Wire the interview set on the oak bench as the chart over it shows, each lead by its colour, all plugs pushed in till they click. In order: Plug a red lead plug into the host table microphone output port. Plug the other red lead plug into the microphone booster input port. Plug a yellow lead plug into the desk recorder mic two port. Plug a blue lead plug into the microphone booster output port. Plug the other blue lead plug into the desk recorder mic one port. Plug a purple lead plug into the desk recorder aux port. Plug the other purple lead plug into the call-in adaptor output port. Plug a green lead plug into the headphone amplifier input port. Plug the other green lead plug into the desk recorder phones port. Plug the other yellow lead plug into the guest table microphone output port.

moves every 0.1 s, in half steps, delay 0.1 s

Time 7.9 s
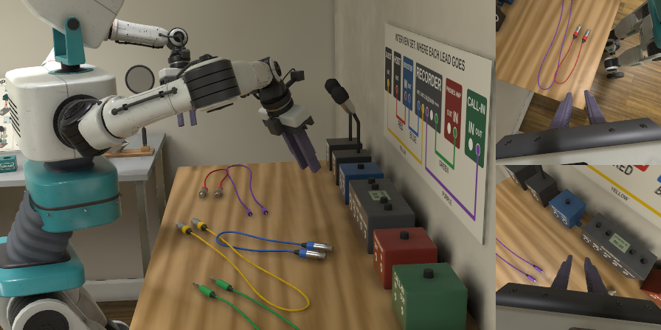C516 R536612635539588527557500418030e486545546 L451610765510595471414493449030e377533759

L425492555506460505500e418518506
L431500545502460504500e421530506
L437508534500460503500e428534504
L444516525499462504500e433542503
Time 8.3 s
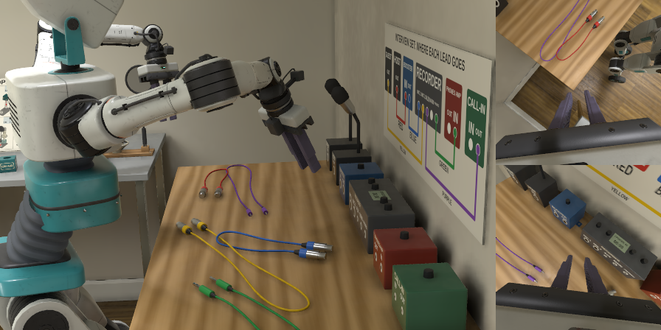C516 R536612636539588527557500418030e486545546 L435609776516596478434494425030e358537760

L456522513498466503500e442552505
L468526502496468502500e452556505
L481528495494470501500e459558503
L494530488496474499500e475560506
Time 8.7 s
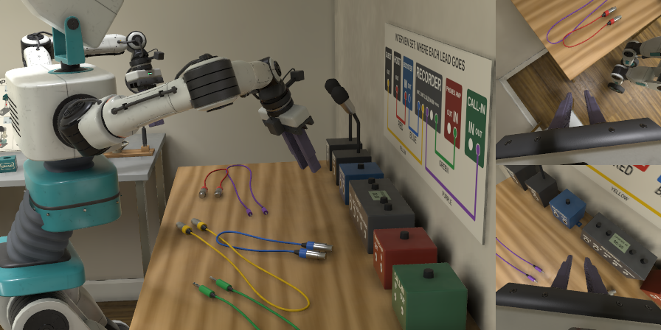C516 R536612636539588527557500418030e486545546 L427614778521596480456491410030e345548761

L508530481496476499500e487562507
L521526473494480498500e494566508
L532522469495484496500e507566511
L540518466498486496500e517562511
